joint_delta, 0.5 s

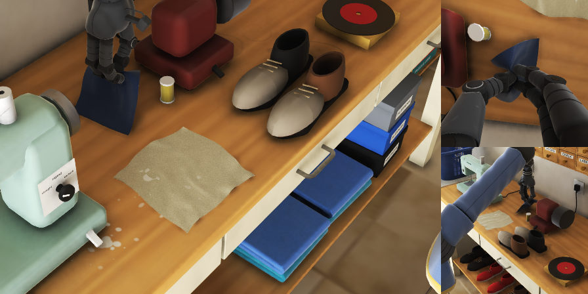R joints 118 -6 -124 70 -63 38 71, 862 186 99, 1 0 -100, -11 99 0, 0, tips 0 -8 177, 15 7 178, -15 7 178. Torso joints 593. Camera -1 990 1028, 42 -58 -70, -78 -62 3

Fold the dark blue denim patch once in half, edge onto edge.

R532505509539503517448500t500529484i500478489m500477489
